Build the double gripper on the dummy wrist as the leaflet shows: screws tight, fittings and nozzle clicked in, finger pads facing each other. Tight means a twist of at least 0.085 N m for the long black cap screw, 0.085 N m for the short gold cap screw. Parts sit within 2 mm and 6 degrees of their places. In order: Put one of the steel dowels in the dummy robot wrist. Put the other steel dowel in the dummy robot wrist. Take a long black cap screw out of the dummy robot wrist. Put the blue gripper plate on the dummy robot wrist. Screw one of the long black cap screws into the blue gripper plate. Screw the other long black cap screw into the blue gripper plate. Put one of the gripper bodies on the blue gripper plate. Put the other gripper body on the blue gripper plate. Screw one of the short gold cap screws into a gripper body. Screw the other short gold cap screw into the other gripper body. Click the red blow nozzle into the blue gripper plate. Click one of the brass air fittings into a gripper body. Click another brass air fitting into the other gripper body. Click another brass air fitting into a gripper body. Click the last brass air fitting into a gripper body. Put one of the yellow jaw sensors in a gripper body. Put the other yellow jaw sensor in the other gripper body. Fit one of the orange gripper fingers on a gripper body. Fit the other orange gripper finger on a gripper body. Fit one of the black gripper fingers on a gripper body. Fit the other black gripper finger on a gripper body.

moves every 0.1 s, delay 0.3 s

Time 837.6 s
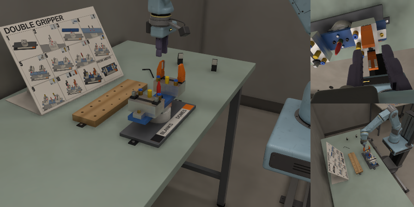C527 R507587513500600500548500588028e566494476

R527518543500518500500
R527518543500518500500
R528517543500519500500
R527517542500518500500e493512522
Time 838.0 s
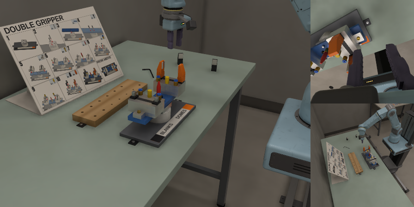C527 R519590533500600500572500570034e567495486

R527518543500518499500
R526518543500518500500
R528518544500519500500
R528518544501519500500
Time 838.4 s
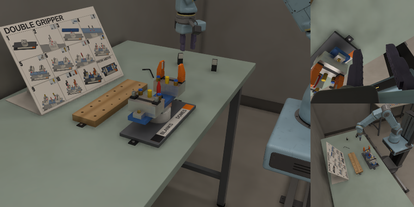C527 R530597549500600500587501550034e566498494

R527518542501518500500
R526517541500518500500
R527517542500518500500
R527518542500518500500
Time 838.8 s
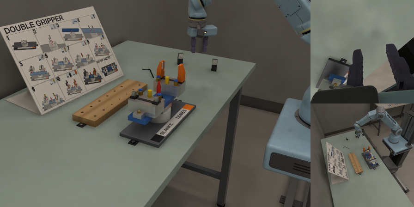C527 R543606571500600500598500520034e564508510

R527517541500518500500
R525516539500517500500
R519513531500513500500
R513509521501509500500
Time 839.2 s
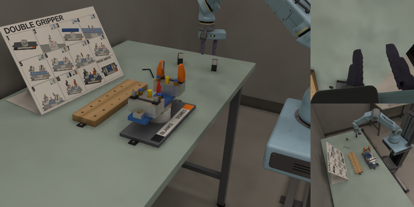C527 R555613589500600500600500492034e565518525

R507505510501505500500
R502501504
hold
hold
